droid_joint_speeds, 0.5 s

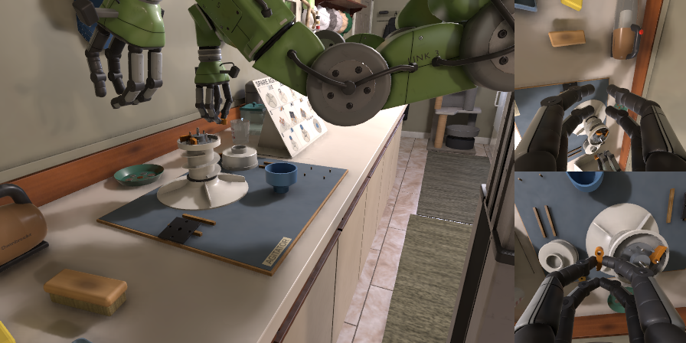R joints -12 15 64 34 117 151 46, 579 -93 1111, -1 -1 -100, 12 99 -1, 3, tips 18 -10 146, 18 9 146, -18 4 146, -18 -6 146. L joints 17 -33 96 75 130 145 -70, 490 288 1233, 47 0 -88, 88 0 47, 16, tips 19 16 146, 18 -16 146, -18 -16 146, -18 16 146. Torso joints 847. Base. Camera 50 659 1299, 44 -82 -36, -89 -46 -3

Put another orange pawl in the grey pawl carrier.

[-0.08, 0.42, -0.46, 0.02, 0.05, -0.06, 0.76, 1.00, 0.000, 0.000, 0.000, 0.000, 0.000, 0.000, 0.000, 0.000, 0.000, 0.000, 0.000, 0.000, 0.00, 0.00, 0.01, 0.01, -0.02, 0.03, -0.02, 0.87, 0.000, 0.000, 0.000, 0.000, 0.000, 0.000, 0.000, 0.000, 0.000, 0.000, 0.000, 0.000, -0.004, 0.000, 0.000, 0.000]
